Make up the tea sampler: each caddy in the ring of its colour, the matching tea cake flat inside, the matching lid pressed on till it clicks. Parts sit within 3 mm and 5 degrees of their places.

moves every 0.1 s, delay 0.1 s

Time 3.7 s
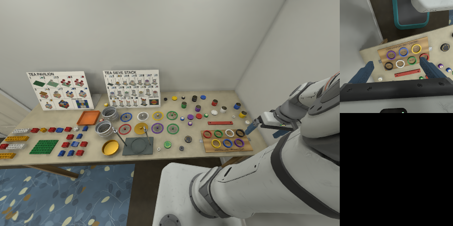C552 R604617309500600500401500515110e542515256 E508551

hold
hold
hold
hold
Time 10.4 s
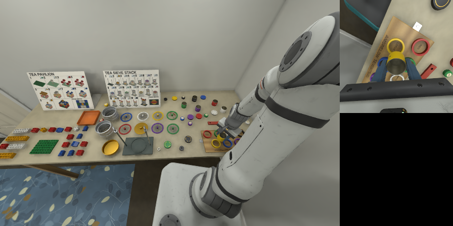C551 R580660327501600501441500580042e558520286 E508551

hold
hold
hold
R500516501
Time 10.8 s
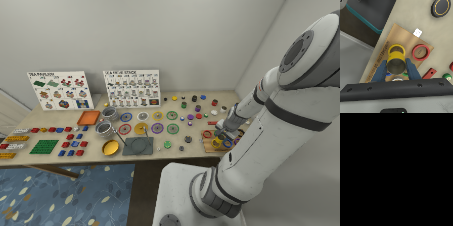C551 R578660326500600500441500580042e557520285 E508551

R500532502
R500535501
R500526501
R500517499500500500500
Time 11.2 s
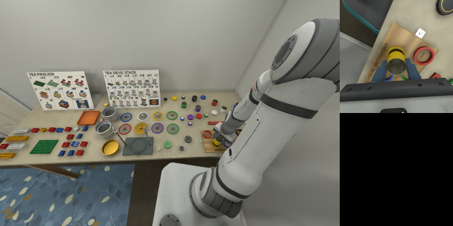C552 R578670326500600500441500580042e562524295 E508551

R500513500
R500508500
R500503499500500500514
R500501499
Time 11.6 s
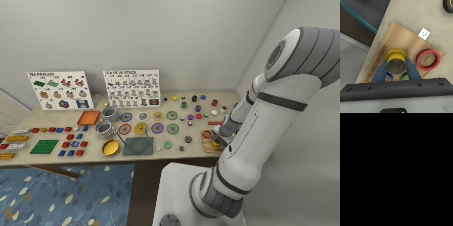C552 R578675326500600500441500580042e565528301 E508551

hold
hold
hold
hold
R500485501
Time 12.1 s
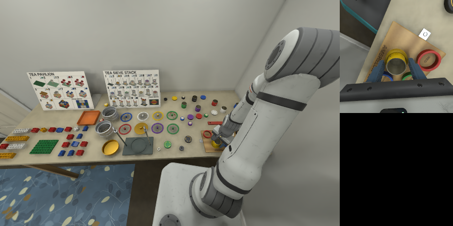C551 R578676326500600500441500580056e566528302 E508551

R499473504
R495475521
R490489541500499500500
R488498556
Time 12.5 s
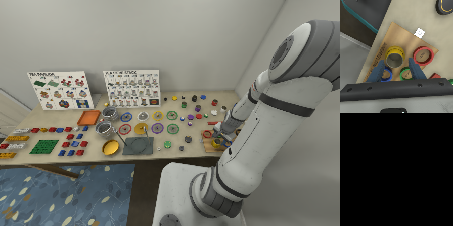C551 R577668329500600500441500580056e561524296 E508551

R487500558
R487500557
R487501557
R487501557501499500500
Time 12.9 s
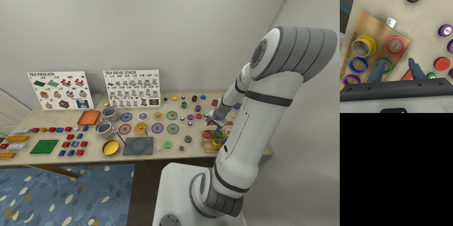C551 R572667351500600499440501580056e558529306 E508551

R487500557
R487500557
R488501557500499501500
R487502556
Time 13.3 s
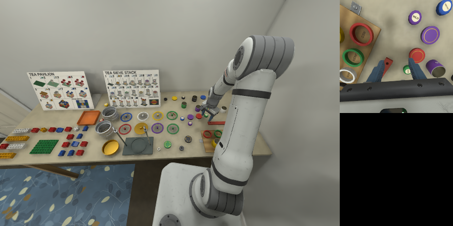C551 R567668374501600500439501579056e555536318 E508551

R487503556
R488503553501499500500
R490503546
R494502528
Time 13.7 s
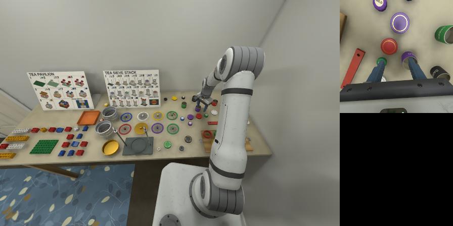C552 R562669396500600499438501579056e553546329 E508551

hold
hold
R500499499
hold
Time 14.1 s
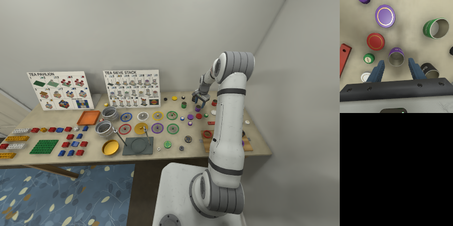C551 R560669403500600500438500578056e552550333 E508551

R500505500
R499515499
R499522499
R499521499
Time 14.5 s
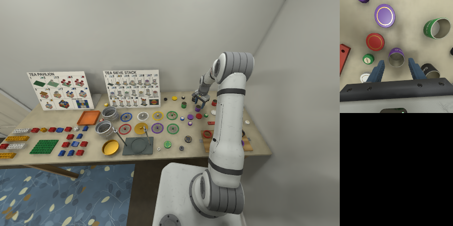C551 R560671403500600500438500578056e552552334 E508551

R500514499
R500508499
hold
R500501500
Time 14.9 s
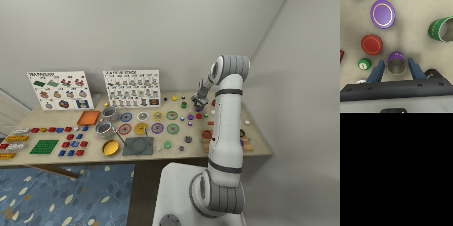C551 R560678403500600500438500578056e552555336 E508551

hold
R500500500500500500476
hold
hold
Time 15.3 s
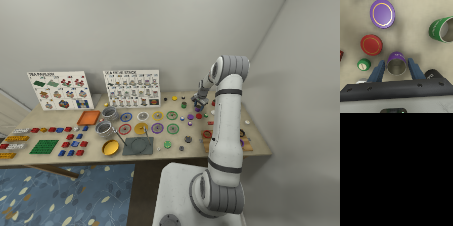C551 R560678403500600500438500578049e552555337 E508551

hold
hold
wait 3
R500483500
R501467498
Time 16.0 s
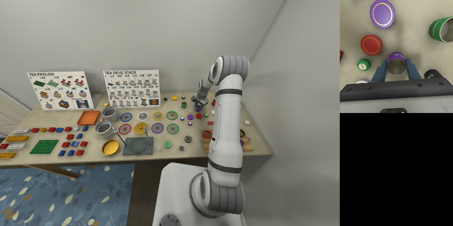C551 R560678403500600500438500578042e552555337 E508551

R508459489
R517465477
R526475466
R531485459
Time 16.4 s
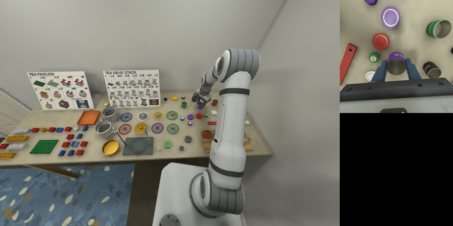C552 R563665399500600500438500578042e553546329 E508551

R533492455
R534496456
R534497455
R534499455
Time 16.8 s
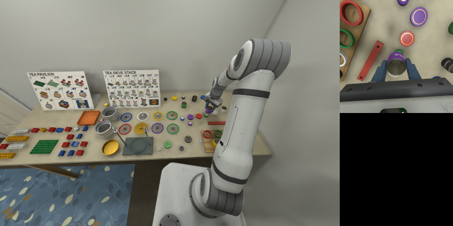C551 R576661382500600500438499578042e559537318 E508551

R534499455
R534500455
R534499455
R533499456
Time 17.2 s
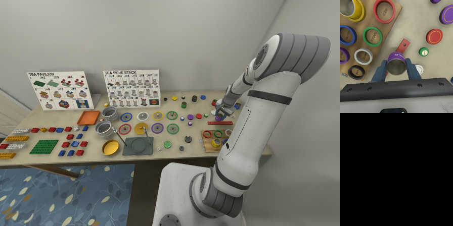C551 R589661364500600500438499578042e565532308 E508551

R533499456
R534500456
R534500455
R533500456
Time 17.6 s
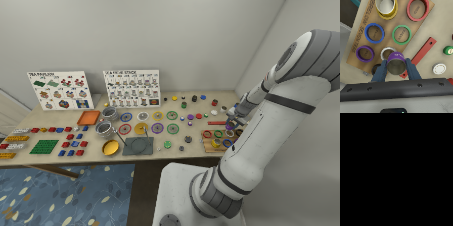C551 R603661346500600500438499578042e571528299 E508551

R531500459
R527500465
R517499478
R507499491
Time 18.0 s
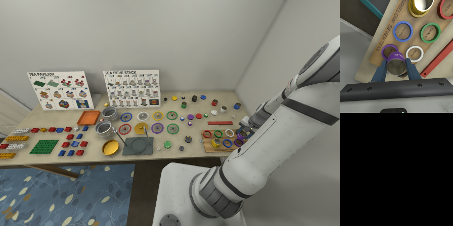C551 R615661330500600500438499578042e577527291 E508551

hold
hold
R500516500
R500531499
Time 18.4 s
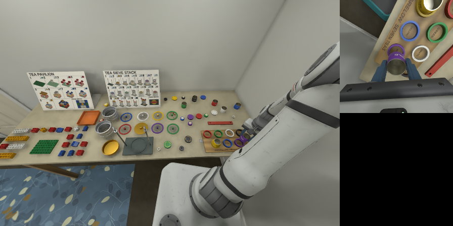C551 R617661327500600500438500578042e577527290 E508551

R500534500
R500525500
R499516499
R500512500
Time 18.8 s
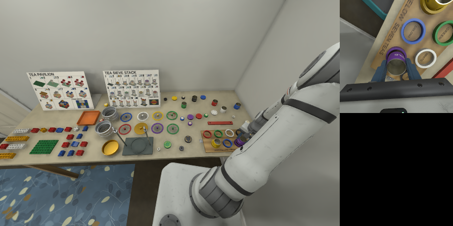C551 R617672327500600500438500578042e584532296 E508551

R500508500
R500504500500500500514
hold
hold
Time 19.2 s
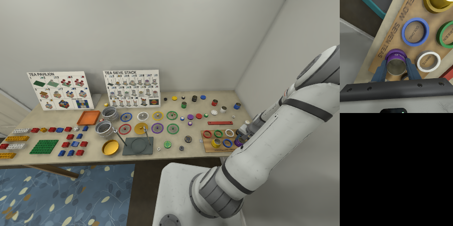C551 R617676327500600500438500578042e586534298 E508551

hold
hold
hold
R500485500
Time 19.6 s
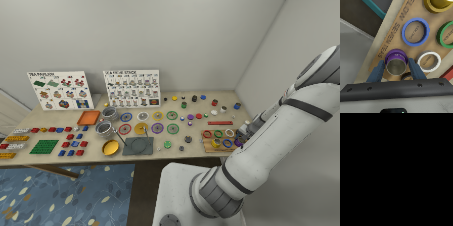C551 R617676327500600500438500578056e586534298 E508551

R500472503
R499474520
R497488539
R497499553500500500500
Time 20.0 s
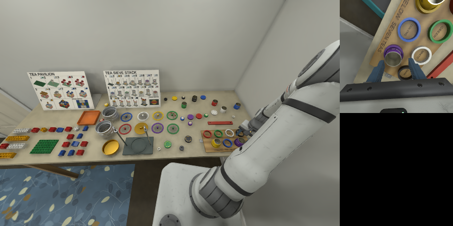C551 R617667332500600500438500578056e582531296 E508551

R496500554
R496500553
R496500553
R496501553
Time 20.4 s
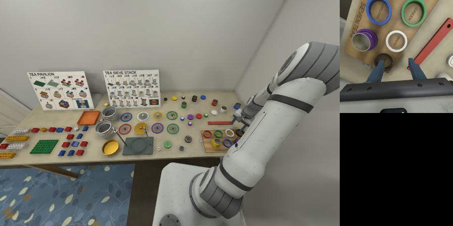C551 R615667353500600500438500578056e580536306 E508551

R496500553
R497501553
R497501554
R496502553
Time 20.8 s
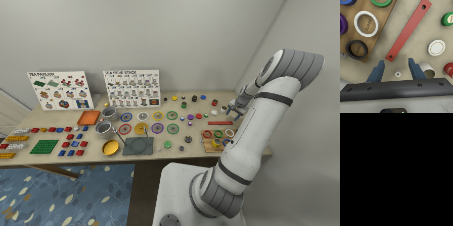C551 R613668375500600500438500578056e579543316 E508551

R496502552
R497503549
R497502542
R498501526
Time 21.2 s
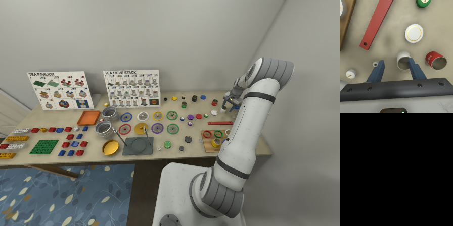C552 R612668395500600500438500578056e579553327 E508551

R499500510
hold
hold
hold
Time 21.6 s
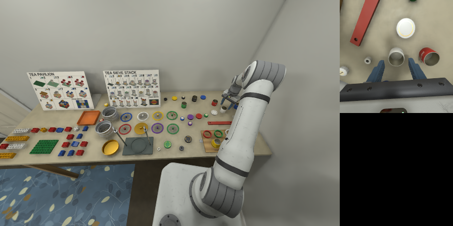C551 R612669399500600500438500578056e578557331 E508551

R500511499
R500522499
R500526499
R501518500
R500510500
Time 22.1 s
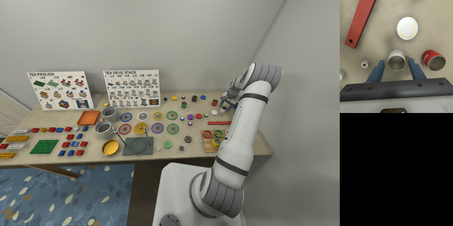C552 R612675399500600500438500578056e579560332 E508551

R500505500
hold
hold
R500500500500500500476
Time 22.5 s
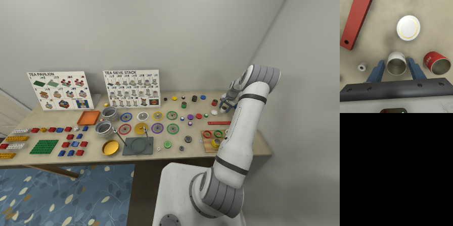C551 R612678399500600500438500578056e580562334 E508551

R500500500
hold
hold
hold
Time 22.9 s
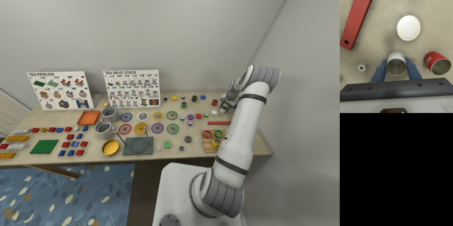C551 R612678399500600500438500578043e580562334 E508551

hold
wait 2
R500483500
R500467498
R499458488
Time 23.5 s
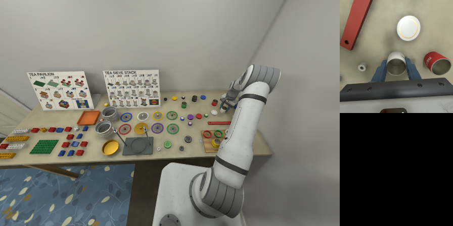C552 R612677399500600500438500578042e580561333 E508551

R498464476
R497474463
R495484454
R494492449
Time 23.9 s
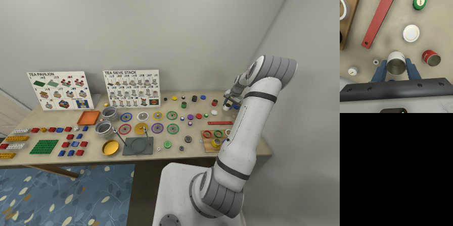C552 R611663391500600500438500578042e577549324 E508551

R495496449
R495498449
R495499449
R495499448
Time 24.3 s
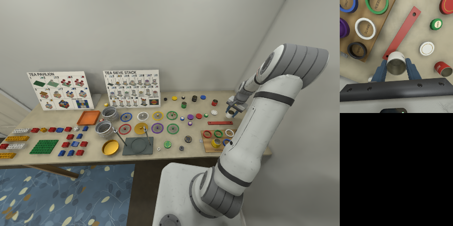C551 R609661371500600501438500578042e575538312 E508551

R495499449
R496499453
R496500460
R497500475
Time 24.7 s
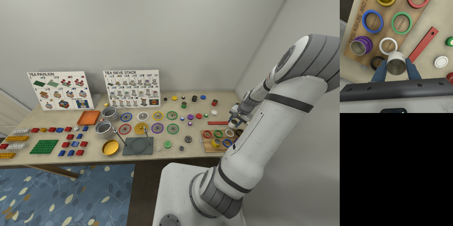C551 R607660351500600501438500578042e574531302 E508551

hold
hold
hold
hold
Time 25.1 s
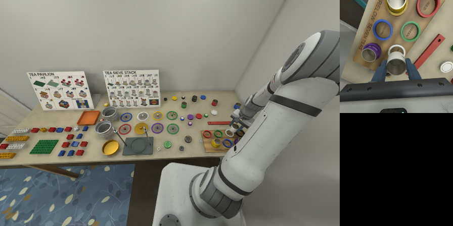C551 R606660345500600500438500578042e573529298 E508551

R500516500
R500531501
R500535501
R500525501
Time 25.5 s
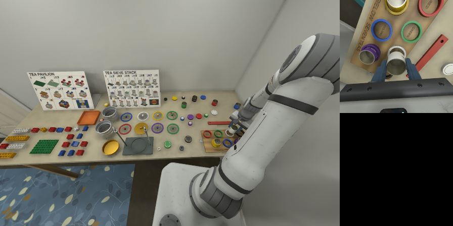C551 R606666345500600500438500578042e576532302 E508551

R500517499
R500512500
R500508500
R500504500500500500514
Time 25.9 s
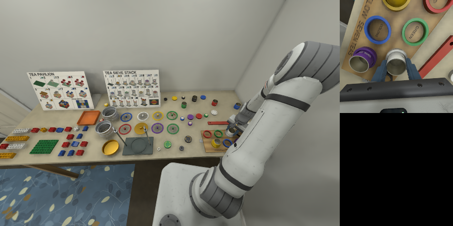C551 R606675345500600500438500578042e579536307 E508551

hold
hold
hold
hold
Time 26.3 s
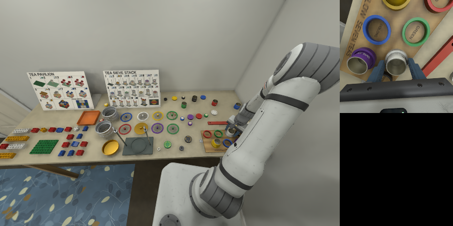C551 R606676345500600500438500578056e580537308 E508551

hold
R500484500
R499471504
R498473521
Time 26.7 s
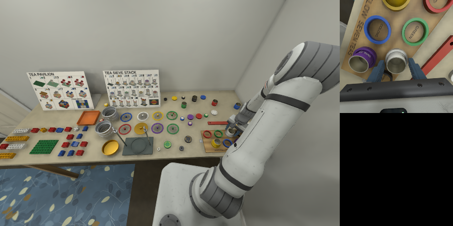C552 R606672345500600500438500578056e579536306 E508551

R496488540
R495499553
R494500555
R494500554
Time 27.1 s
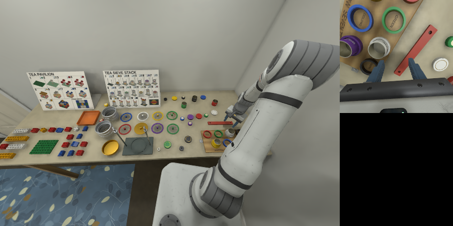C552 R605667361500600499438500578056e575536309 E508551

R495501554
R495501555
R494500554
R494500554501500500500
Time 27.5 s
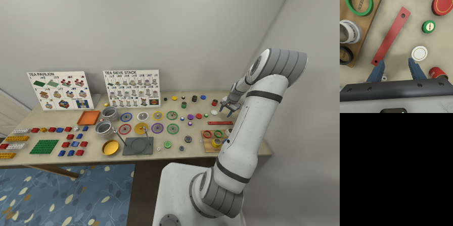C551 R603667383500600499438500578056e574544320 E508551

R494501554
R495502555
R495503554
R495503550
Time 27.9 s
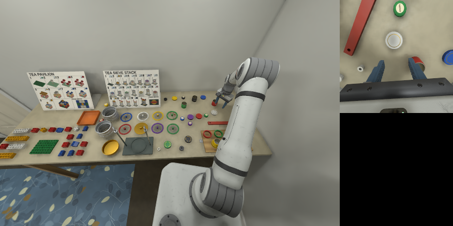C551 R600668404500600500438500578056e573555332 E508551

R495503543
R497501527
hold
hold
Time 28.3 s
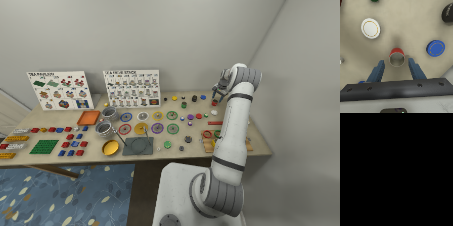C552 R599669419500600500438500578056e572568340 E508551

hold
hold
R500511500
R499521500
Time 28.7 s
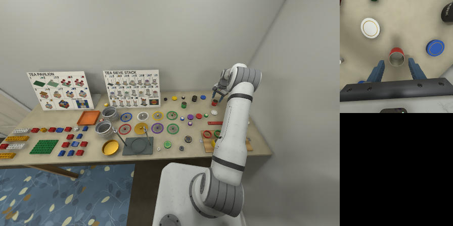C552 R599669419500600500438500578056e572568340 E508551

R499525500
R500518500
R500511499
R500506500
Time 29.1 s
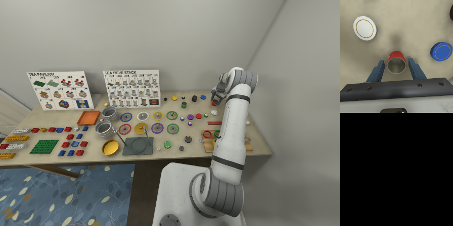C551 R599677419500600500438500578056e572572343 E508551

R500502500
hold
R500499499500500500476
hold
R500500500
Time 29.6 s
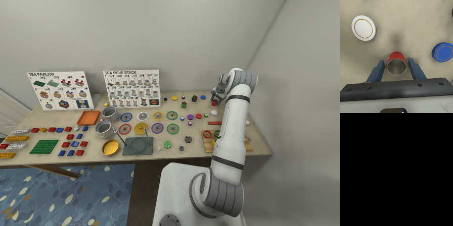C551 R599678419500600500438500578056e573573343 E508551

hold
hold
hold
hold
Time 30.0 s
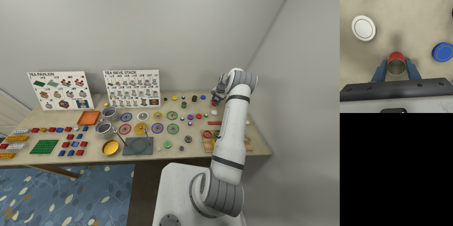C551 R599678419500600500438500578043e573573343 E508551

hold
R500484500
R499468498
R495458487
R489464474
R484475462
